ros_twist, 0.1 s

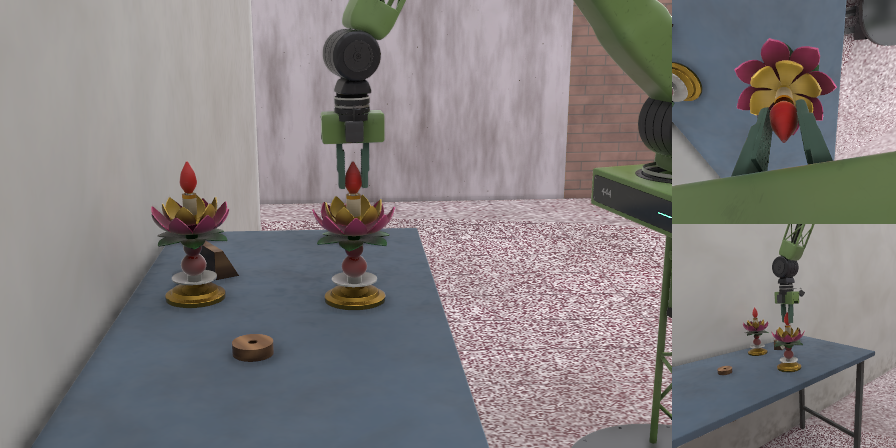R 744 -12 977, 0 0 -100, -98 19 0, 30. Base. Camera 1171 1495 1333, -24 -93 -26, -97 26 -2

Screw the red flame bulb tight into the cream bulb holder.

twist: {linear: {x: 0.000, y: 0.000, z: 0.000}, angular: {x: 0.00, y: 0.00, z: -1.20}}
gripper: {position: 0.026}
cmd_vel: {linear: {x: 0.000, y: 0.000}, angular: {z: 0.00}}
